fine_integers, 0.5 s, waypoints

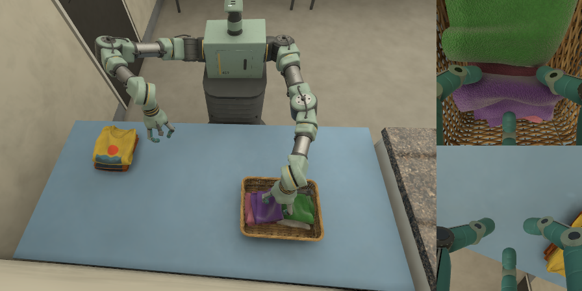R 470 -297 1008, 9 0 -100, 0 -100 0, 38, tips 0 -27 146, 23 14 147, -23 13 147. L 700 198 889, 8 -7 -99, 86 50 4, 70, tips 0 43 147, 37 -21 146, -37 -22 146. Base. Camera 979 42 1835, -49 -10 -87, -8 99 -7
47043,-29661,100763,31345,-65,1348,3811,0,-2726,14634,2318,1359,14668,-2344,1346,14675,70030,19785,88862,15150,26288,-260,6984,0,4274,14666,3726,-2147,14626,-3725,-2152,14647,0,0,0

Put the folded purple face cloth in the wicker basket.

47023,-29681,100797,31349,-64,1353,3800,0,-2709,14630,2287,1335,14666,-2333,1344,14680,70020,20152,89274,15515,26866,1727,6989,0,4284,14662,3728,-2162,14619,-3742,-2148,14640,-37,-23,0
